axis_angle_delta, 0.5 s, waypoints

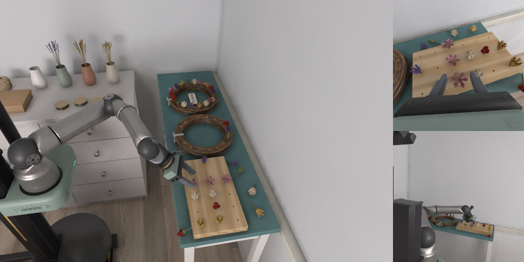R 655 -147 87, 69 -16 -70, -23 -97 0, 56. Base. Camera 541 -793 928, 14 73 -67, 98 -17 2

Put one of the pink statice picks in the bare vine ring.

position: 0.0 0.0 -3.2
base: 0.0 0.0 0.0
